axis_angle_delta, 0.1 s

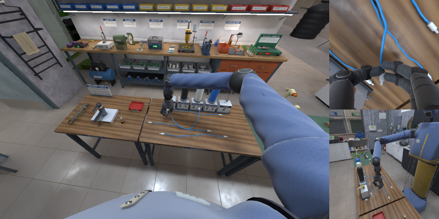R 807 3 68, 3 0 -100, -60 80 -1, 0, tips 0 -15 159, 15 4 160, -15 10 160. Base. Camera 138 -1 858, 67 3 -74, 4 -100 0

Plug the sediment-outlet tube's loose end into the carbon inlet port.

position: 0.3 -2.5 0.2; rotation: 0.01 -0.05 -1.00 9.0; thumb: 0.0 2.3 -1.6; index: 0.0 -1.8 -1.2; middle: 0.0 -2.0 -1.2
base: 0.0 0.0 0.0
